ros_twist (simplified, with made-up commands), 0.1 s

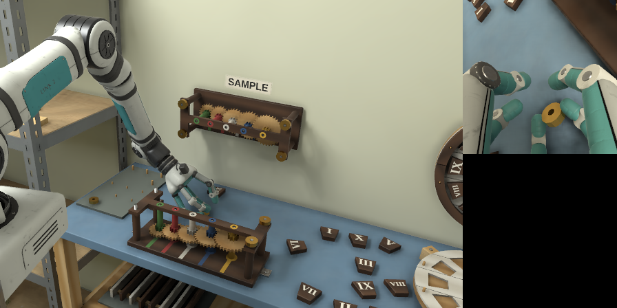R 577 -295 42, -22 -78 -58, 15 56 -81, 46, tips 0 -29 145, 27 -9 145, 20 25 146, -20 24 146, -27 -9 145. Base. Camera -422 -462 688, 90 10 -43, 14 -99 6

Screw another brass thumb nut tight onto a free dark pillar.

twist: {linear: {x: -0.008, y: 0.004, z: -0.015}, angular: {x: 0.00, y: 0.00, z: 0.00}}
gripper: {position: 0.043}
thumb: {thumb_x: 0.000, thumb_y: 0.000, thumb_z: 0.000}
index: {index_x: 0.000, index_y: 0.000, index_z: 0.000}
middle: {middle_x: 0.000, middle_y: 0.000, middle_z: 0.000}
ring: {ring_x: 0.000, ring_y: 0.000, ring_z: 0.000}
little: {little_x: 0.000, little_y: 0.000, little_z: 0.000}
cmd_vel: {linear: {x: 0.000, y: 0.000}, angular: {z: 0.00}}
